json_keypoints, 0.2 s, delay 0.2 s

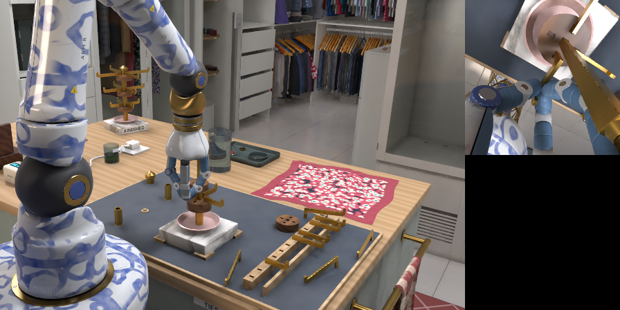R 378 -4 141, 4 5 -100, 3 -100 -4, 0, tips 0 -10 146, 5 4 145, -5 4 145. Base. Camera -376 -604 572, 79 51 -34, 55 -83 3
{"arm": {"points": [372.7, -9.6, 260.9, 377.3, 5.9, 141.5, 377.8, -14.1, 140.6], "thumb": [0.0, -9.9, 145.6], "index": [5.1, 4.3, 144.6], "middle": [-4.9, 3.8, 145.4]}, "base": [0.0, 0.0, 0.000]}

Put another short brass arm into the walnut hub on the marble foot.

{"arm": {"points": [373.8, -9.4, 253.0, 377.1, 16.3, 134.1, 378.3, -24.5, 132.3], "thumb": [0.0, 10.7, 132.7], "index": [-19.1, -10.6, 123.8], "middle": [19.8, -11.2, 123.3]}, "base": [0.1, 0.0, 0.000]}
